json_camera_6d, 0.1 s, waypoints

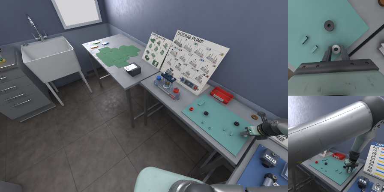R 649 240 741, 1 44 90, 100 1 -2, 28. Base. Camera 730, 0 -67 -74
{"arm": {"position": [0.649, 0.240, 0.741], "rotation": [0.016, -0.898, 0.439, 1.000, 0.011, -0.016], "gripper": 0.028}, "base": [0.000, 0.000, 0.000]}

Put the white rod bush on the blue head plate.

{"arm": {"position": [0.648, 0.233, 0.734], "rotation": [0.016, -0.898, 0.440, 1.000, 0.010, -0.015], "gripper": 0.024}, "base": [0.000, 0.000, 0.000]}
